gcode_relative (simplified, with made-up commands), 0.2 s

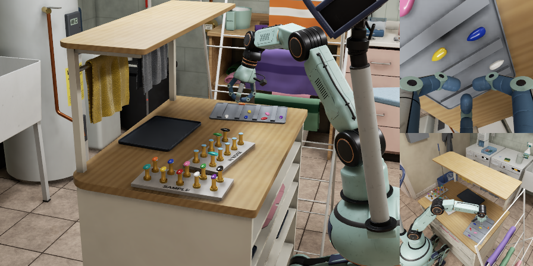R 469 -379 904, 24 8 -97, 78 58 24, 20, tips 0 -18 132, 16 9 132, -16 9 133. Base. Camera -60 1735 1600, 29 -89 -36, -95 -31 0

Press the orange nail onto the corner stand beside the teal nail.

G91 G1 X3.6 Y-28.9 Z-4.2 A-4.0 B-2.2 C14.7 S19.9
